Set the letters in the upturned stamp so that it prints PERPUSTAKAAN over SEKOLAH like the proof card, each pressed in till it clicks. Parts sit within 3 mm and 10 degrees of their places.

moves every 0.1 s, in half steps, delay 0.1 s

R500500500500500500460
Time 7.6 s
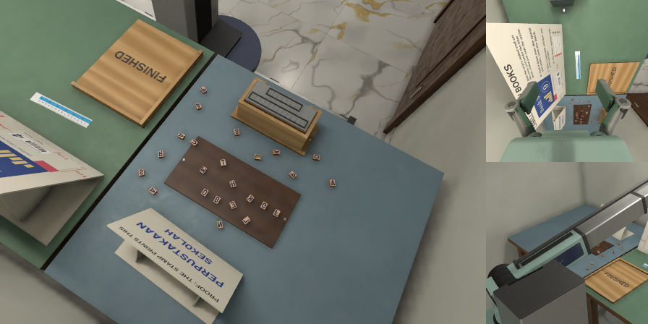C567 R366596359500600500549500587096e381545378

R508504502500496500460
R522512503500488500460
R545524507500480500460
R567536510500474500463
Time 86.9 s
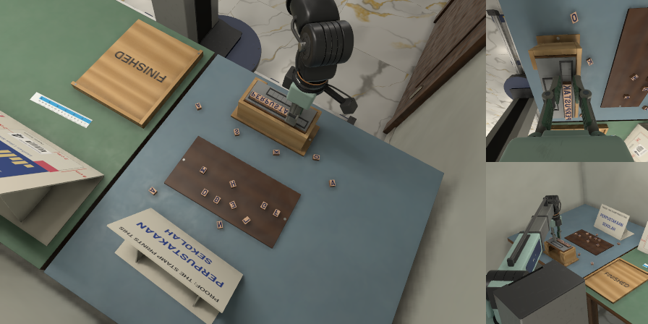C567 R545655347500600500450500413022e540597372

R508474493500498500504
R525474468500486500500
R545486442500474500500
R567502416500466500500
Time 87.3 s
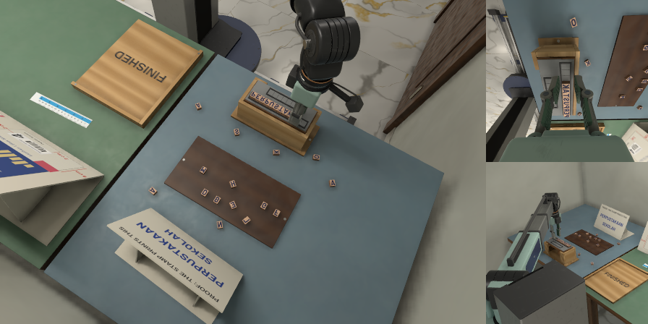C567 R548651343500600500456500410026e543594368

R578516400500464500500
R583532395500462500500
R581546394500462500500
R575564403500462498500
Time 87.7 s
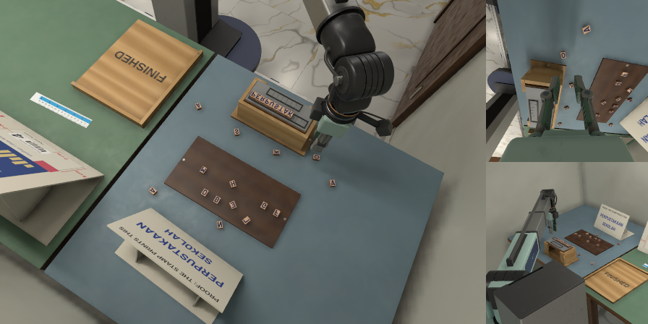C567 R561656326499600500476500403026e555598350

R567576416500462498500
R547582440500460500500
R528574465500462500500
R513556484498470500500
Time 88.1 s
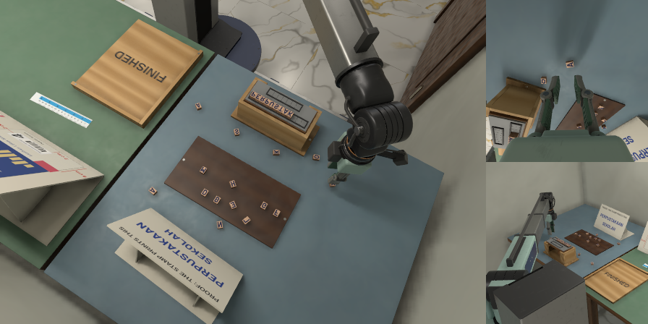C567 R570668315500600501499501400026e563610338

R505534495498482500500
hold
R500506500500496500500
hold
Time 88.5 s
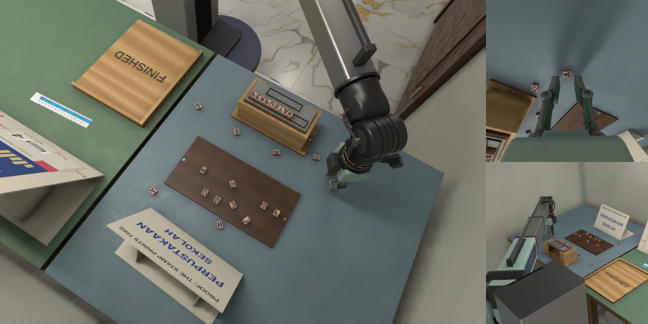C567 R571673314500600500507500400026e564613338

hold
hold
R500514500500498500500
R500524500
R500526500
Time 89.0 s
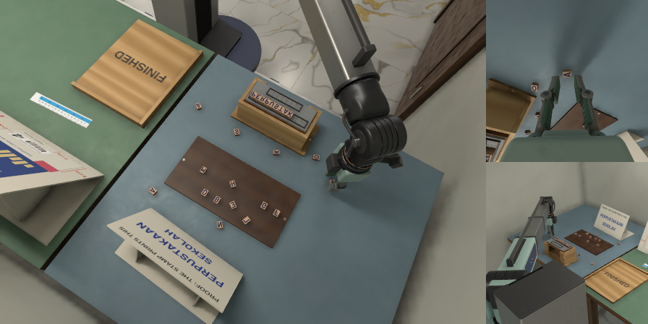C567 R571674314500600500508500400026e564615338

R500518500500498500500
hold
R500504500
hold
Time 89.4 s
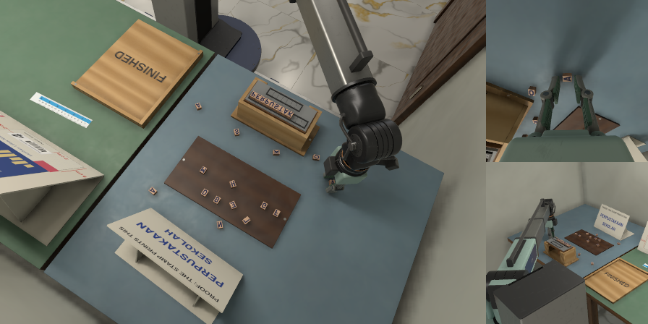C567 R570677314500600500509500400026e564617338

R500500500500500500474
hold
hold
hold
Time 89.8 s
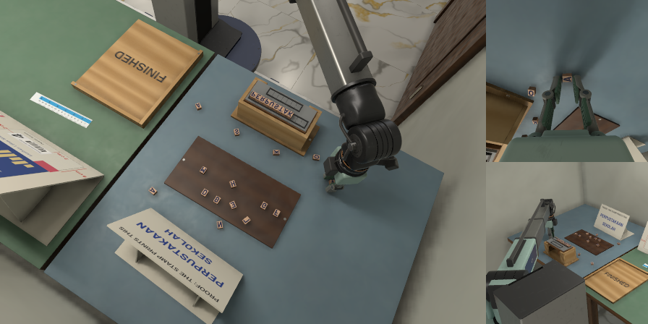C567 R570677314500600500509500400015e564617338

hold
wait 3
R500486500500496500500
R500470500500492500500
R497454505500478500500
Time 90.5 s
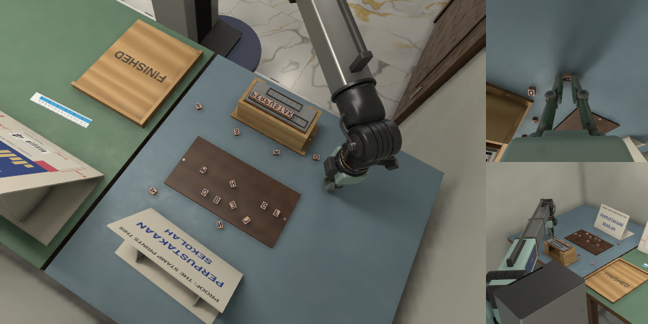C567 R570676314500600500510500400015e564615338

R492448511500462500500
R486450518500444500500
R483452523500430500500
R480454526500422500500
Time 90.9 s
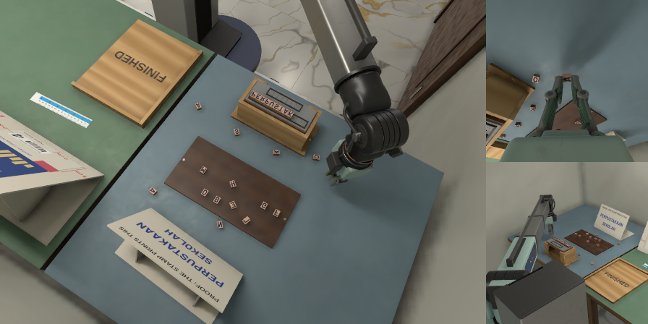C567 R569668316500600500532500405015e562608340

R477456530500418500500
R475462533502418500500
R474464535502418500500
R474466537500418500500
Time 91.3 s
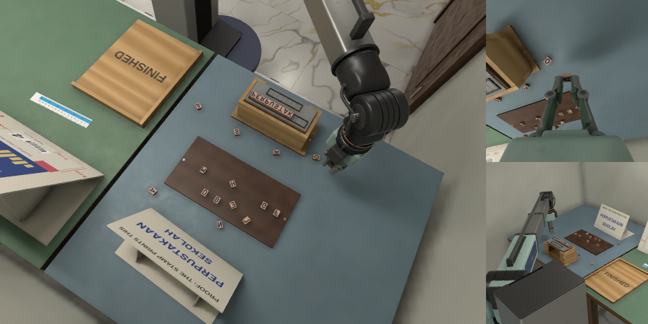C567 R565661321500600500572500430015e558602346

R472466537500416500500
R471468539500416500500
R471470539500416500500
R471474541500416500500
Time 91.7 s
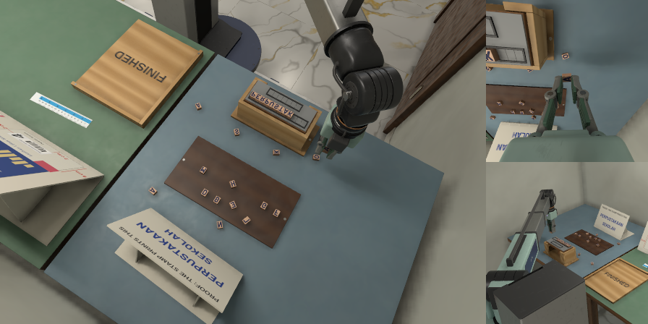C567 R561655327500600500596500472015e554597352

R469474540500418500500
R469476542502418500500
R469478542502418500500
R468482544500416500500
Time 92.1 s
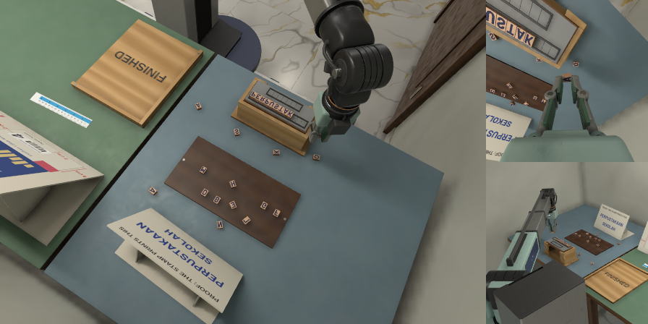C567 R556650334500600500598500519015e549593359

R466486544500416500500
R466490544500416500500
R469496542500418500500
R475508533500428500500
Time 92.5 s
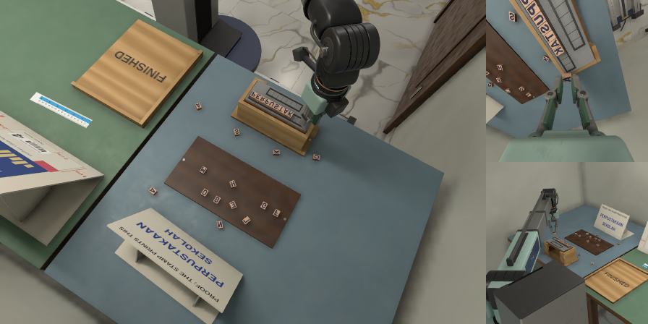C567 R550648342500600500578500563015e544592367

R483518525500440500500
R491520512500460502500
R497516505500476502500
R500508502500488500500
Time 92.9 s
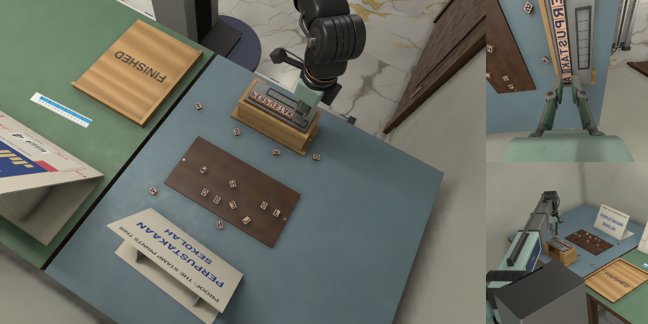C567 R547651346500600500554500584015e542594370

hold
R500502500
hold
hold
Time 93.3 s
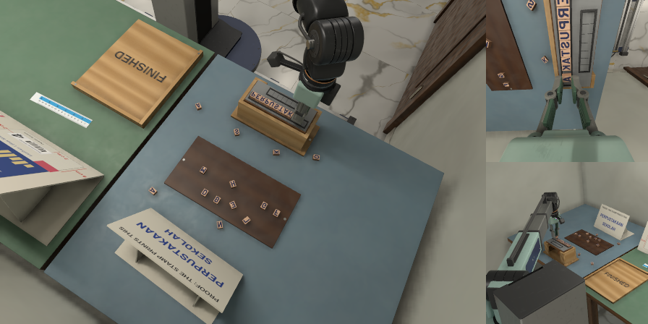C567 R547651346500600500551500586015e542594370

R500506500
R498512502
R498518502
R498520502
R498522502
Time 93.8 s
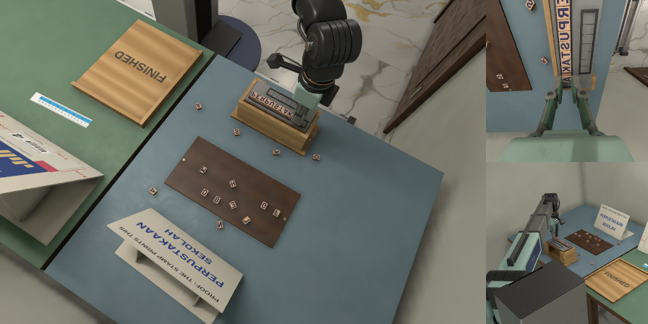C567 R547654346500600500551500586015e542597370

R498522502
R498518500
hold
R500508500
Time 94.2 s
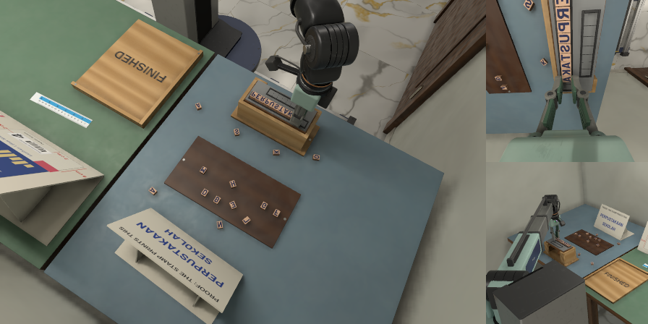C567 R547655346500600500551500586015e541598370

R500500500
R500498500
hold
hold
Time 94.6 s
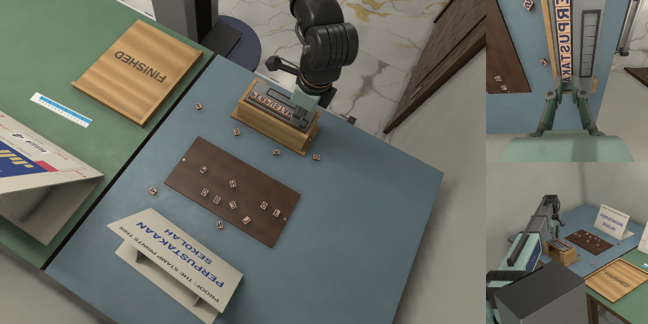C567 R547655346500600500551500586015e541597370

hold
hold
hold
R500500500500498500510
R500502500500498500507
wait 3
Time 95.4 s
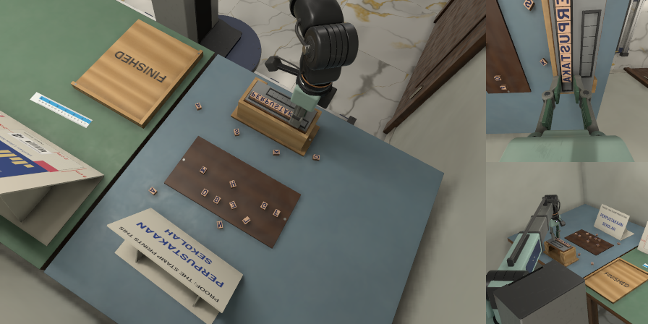C567 R547655346500600500550500587023e541598370

hold
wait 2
R498484500
R493472496500502500504
R466466485500514500500
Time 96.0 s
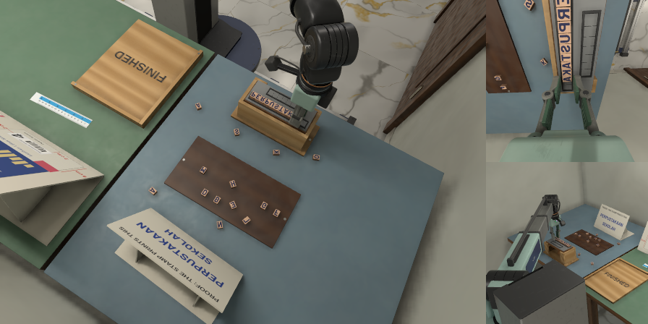C567 R547653346500600500550500587022e541596370

R437474470500528500500
R405490456500546500500
R389506446500558500500
R378516440500566500500
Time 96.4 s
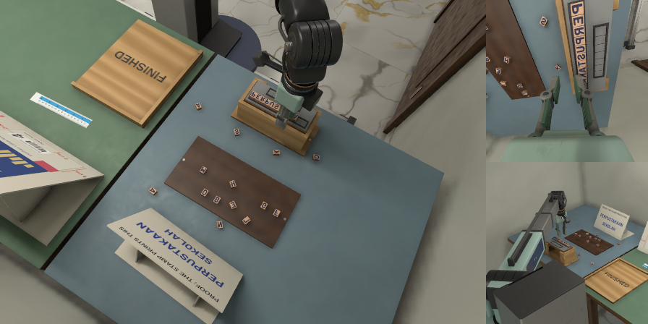C567 R534650340500600500568500573026e530593365

R374524439500570500500
R374526439500570500500
R374530439500572502500
R376530439500570502500
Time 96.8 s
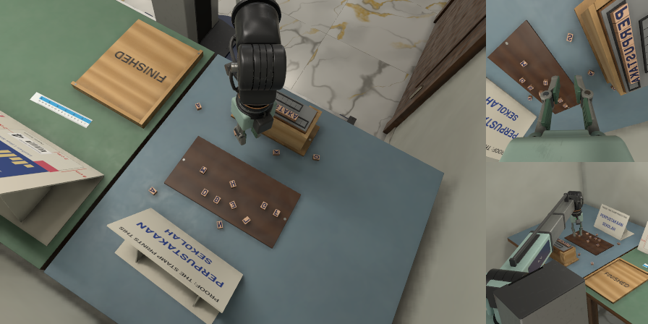C567 R512655330501600500591499541026e511597355

R376534439500570502500
R375536441500570500500
R375538441500570500500
R375540441500570500500
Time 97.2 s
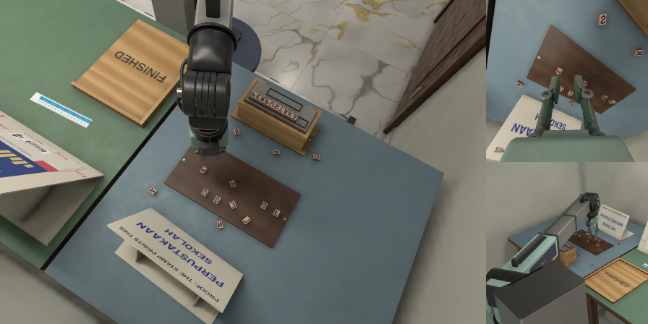C567 R491661320500600500600500501026e493602345

R377540442500570500500
R383542443500570502500
R393544447500570502500
R416542460500564502500
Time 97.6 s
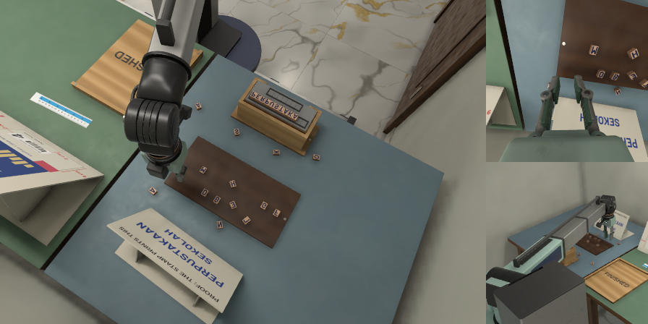C567 R472668310500600500592500461026e475609335

R442536474500556500500
R468526485500540500500
R487516493500524500500
hold
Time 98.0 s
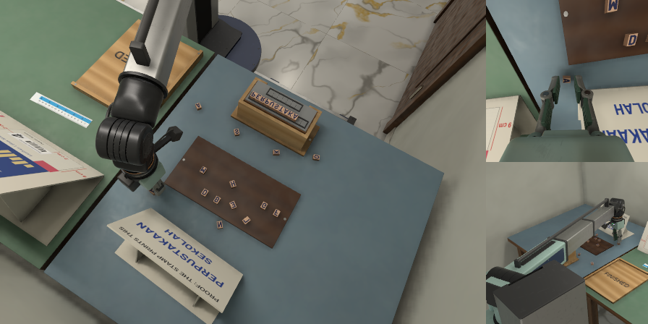C567 R464673307500600500578500438026e468613331

R500504500
hold
hold
hold
R502512502
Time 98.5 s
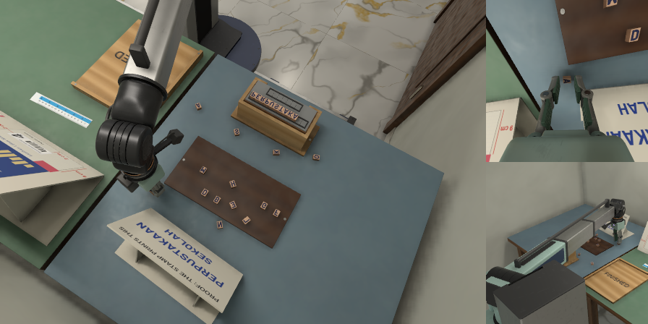C567 R464673307500600500577500437026e468614331

R502522502
R502524502
R502518500
hold
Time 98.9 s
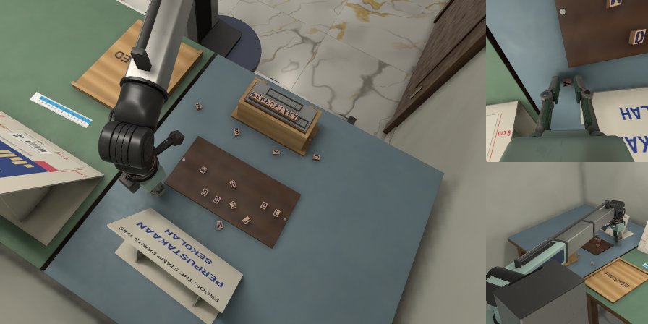C567 R464676307500600500578500437026e469617331

hold
hold
R500500500500500500474
hold
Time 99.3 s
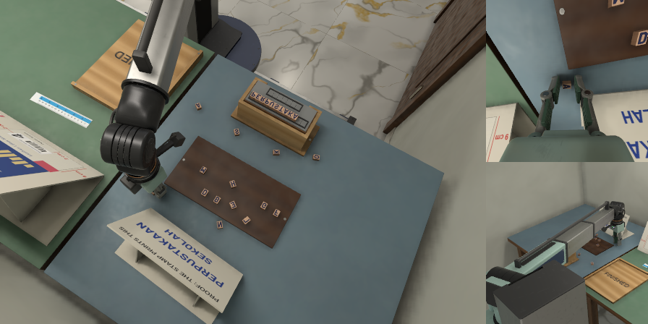C567 R464677307500600500578500437026e469617331

hold
hold
hold
hold
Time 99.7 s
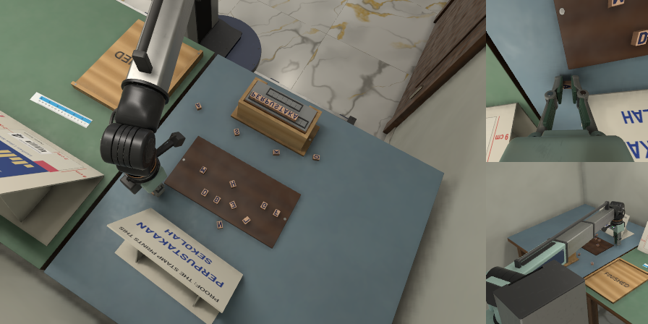C567 R464677307500600500578500437015e469617331

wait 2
R502486502500504500500
R509472506500508500500
R534460515500522500500
R564456528500536500500
R591456542500546500500
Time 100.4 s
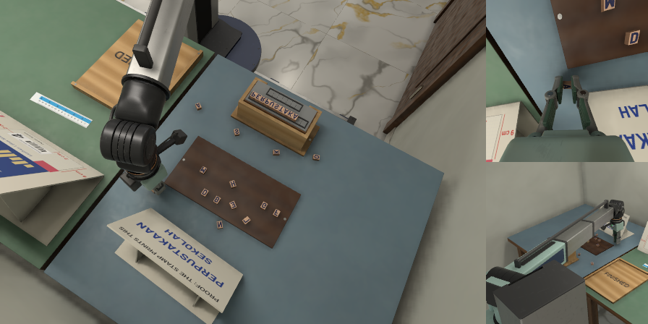C567 R467672308500600500573500431015e473612334

R610454550500550500500
R621454554500552500500
R627454557500552500500
R629456558500552500500
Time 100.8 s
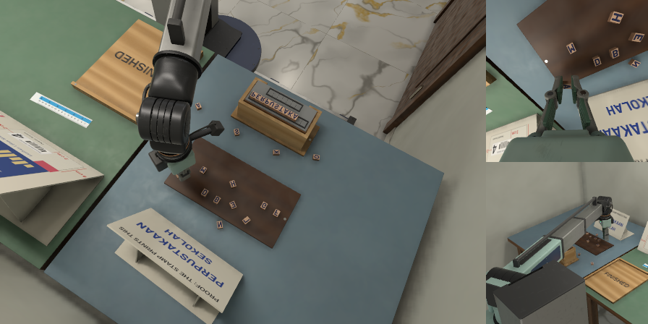C567 R486665316500600500550500413015e490605342

R629458558500552500500
R629460558500552500500
R629460558500552498500
R629462558500550498500
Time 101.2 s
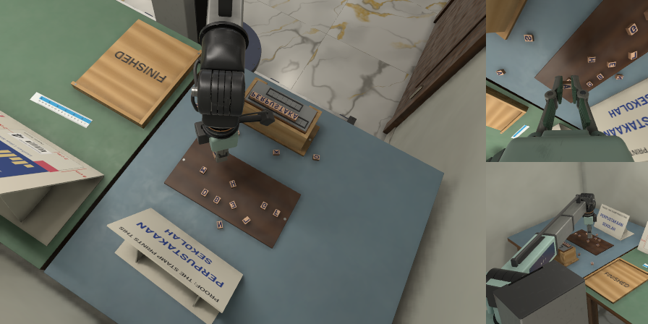C567 R507658326499600500522500402015e510599352

R629464558500550498500
R631466558500552500500
R631468558500552500500
R625474557500552500500
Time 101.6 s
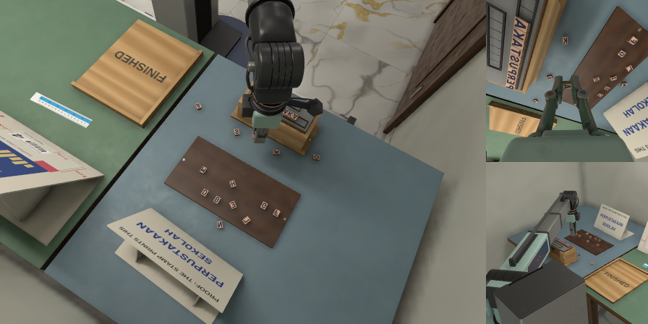C567 R529651335500600500493500400015e529594361

R616484553500552498500
R589498541500552498500
R562510527500548498500
R532516513500536500500
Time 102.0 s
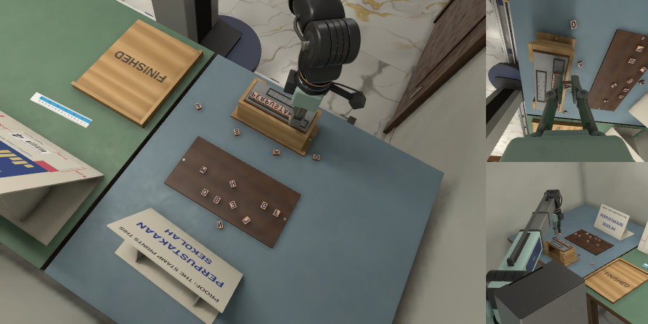C567 R547649344500600500463500407015e543593368

R515514505500522500500
R506508501500512500500
hold
R500502500
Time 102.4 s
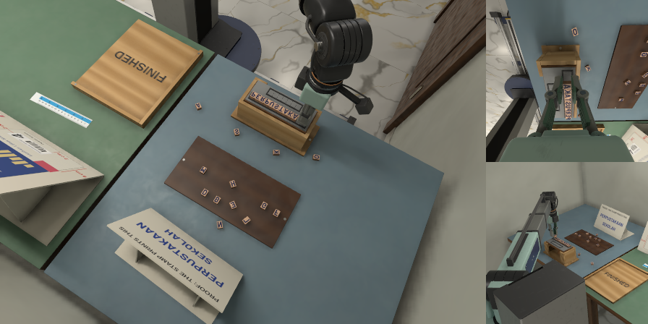C567 R550651345500600500451500413015e545594369

hold
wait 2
R498506500
R498512498
R498516498
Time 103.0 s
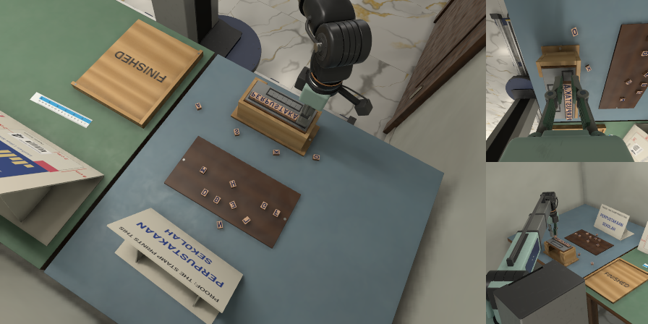C567 R550652344500600500451500413015e544595369

R498520500
R498522502
R498522502
R500518500
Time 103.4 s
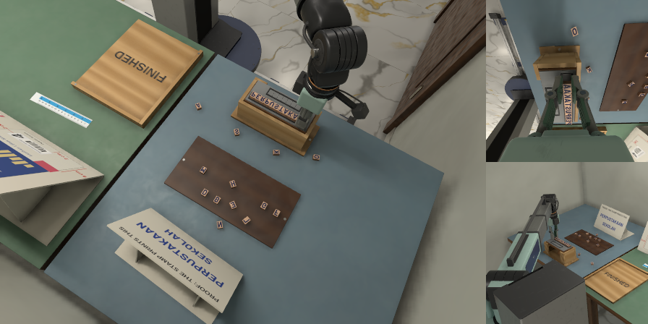C567 R550655344500600500451500413015e544597369

hold
R500508500
R500498500
R500496500
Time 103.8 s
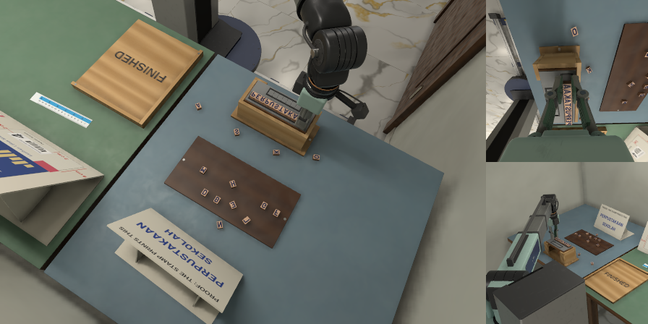C567 R550655344500600500451500413015e544597369

hold
hold
hold
hold
R500500500500500500510
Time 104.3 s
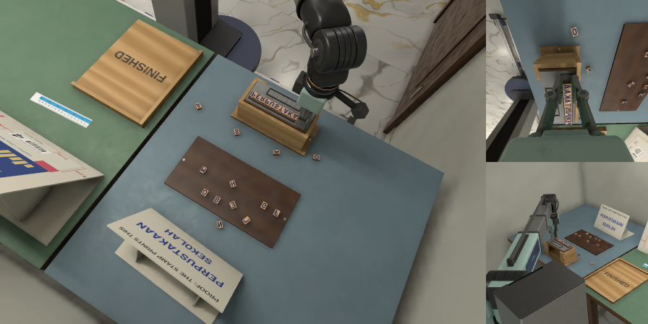C567 R550655344500600500451500413015e544597369

R500502500500500500507
hold
hold
hold
hold
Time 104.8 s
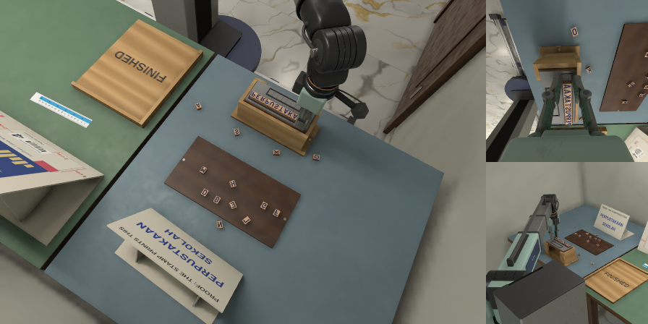C567 R550655344500600500451500413022e544597369

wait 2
R498486498
R493472492500498500504
R476472470500490500500
R457484444500482500500
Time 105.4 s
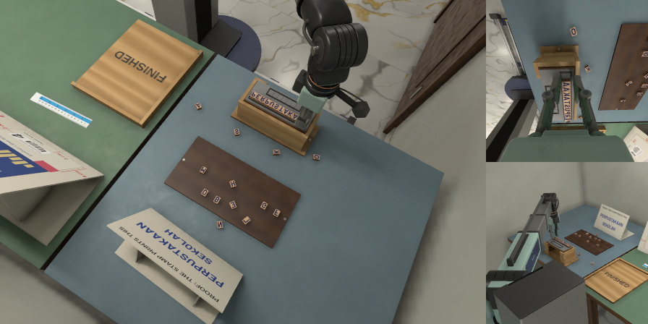C567 R549652343500600500452500412024e543595368

R436500417502476500500
R425512400502472500500
R418520393500472500500
R416526393500472500500
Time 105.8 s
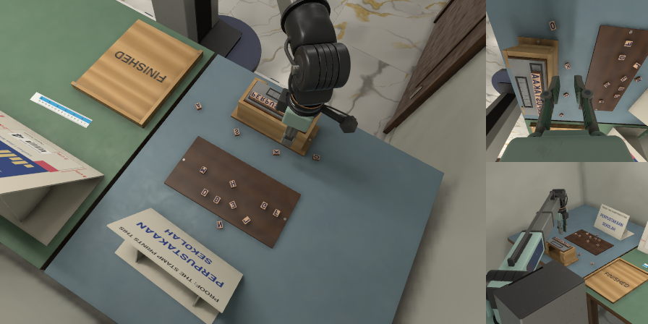C567 R537653328500600500466500406026e533595352

R416530393500472500500
R418532393500472500500
R418536393498472502500
R420538393498472502500
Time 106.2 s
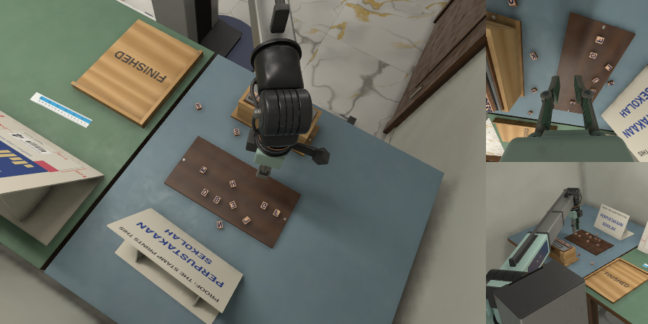C567 R523658310500600501481501402026e521600335

R420544395498470502500
R423546400500472500500
R435542419500474500500
R454534439500478500500
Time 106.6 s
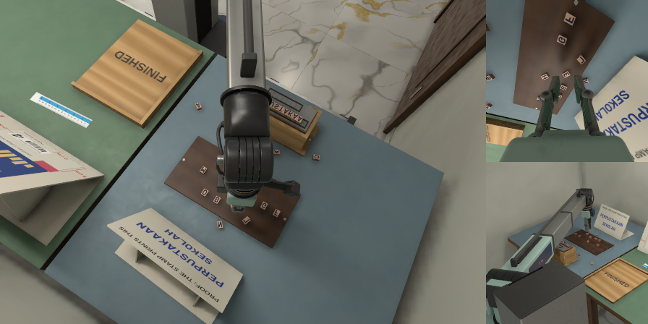C567 R510665294500600500498500400026e510607318

R466530458500480500500
R478528469500480500500
R484530478500476500500
R490524488498478500500
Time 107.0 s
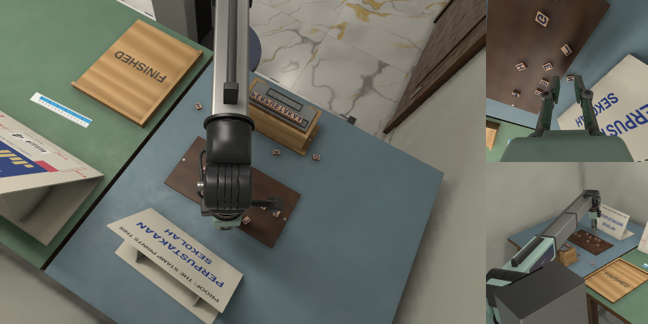C567 R506670287500600501510501401026e505611312

R495518495498484500500
hold
R500504500500496500500
hold
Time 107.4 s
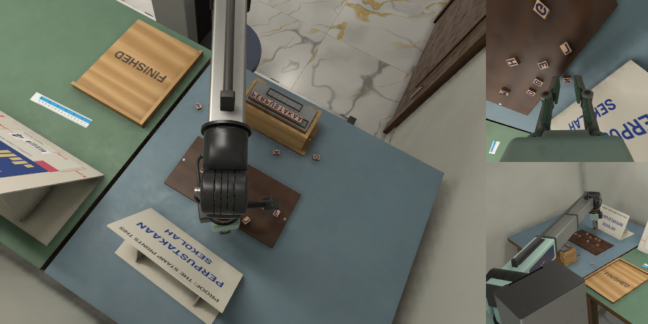C567 R505672287500600500517500401026e505613312

hold
hold
R500514500
R502524500500498500500
R502526500
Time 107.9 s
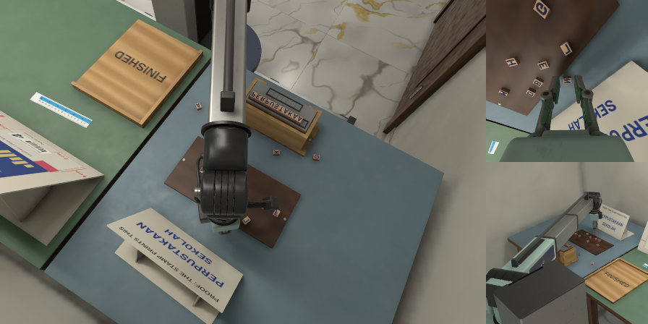C567 R505674287500600500518500402026e505615312

R502518500
R500508500
hold
R500502500500500500474
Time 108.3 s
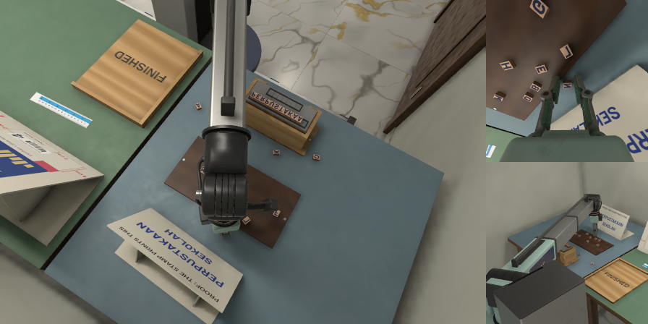C567 R505676287500600500518500402026e505617312

hold
R500500500
hold
hold
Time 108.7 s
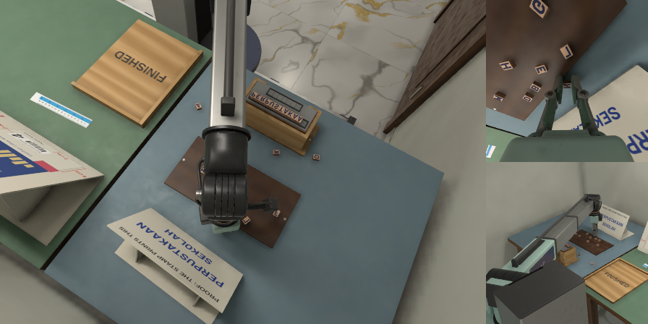C567 R505677287500600500518500402015e505617312

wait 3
R502486500500502500500
R505470505500506500500
R521454525500514500500
R539448547500522500500
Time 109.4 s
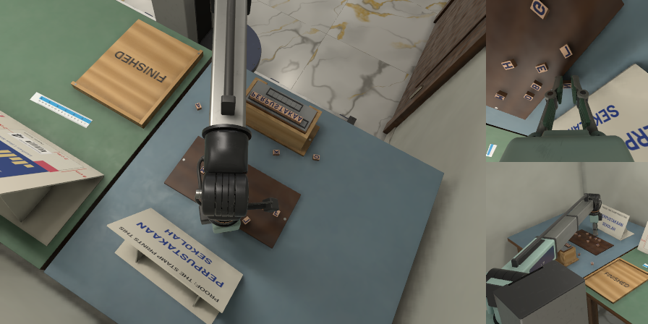C567 R506674287500600500517500401015e506613313

R560446572500526500500
R574446587500528502500
R582448597500528500500
R585452602500528500500
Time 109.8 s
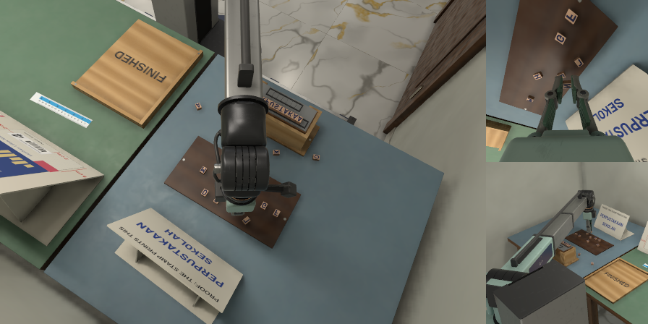C567 R516665299500600500502500400015e516605326

R587456602500528500500
R587456602500528500500
R587458602502528500500
R586460604502528498500
